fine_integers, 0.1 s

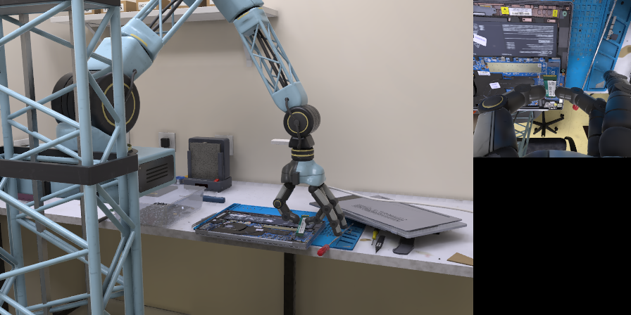R 478 -331 50, 2 -2 -100, -3 -100 2, 14, tips 0 -23 158, 30 100 174, 0 14 160, -30 100 174. Camera -780 -683 458, 90 39 -17, 40 -92 -1
47756,-33103,4974,31201,-468,254,1416,0,-2299,15803,3034,10028,17382,0,1446,16046,-3034,9992,17363

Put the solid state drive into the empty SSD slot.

47780,-33252,4967,31173,-869,269,0,0,-1899,15601,3034,10019,17389,0,850,15748,-3034,10000,17356
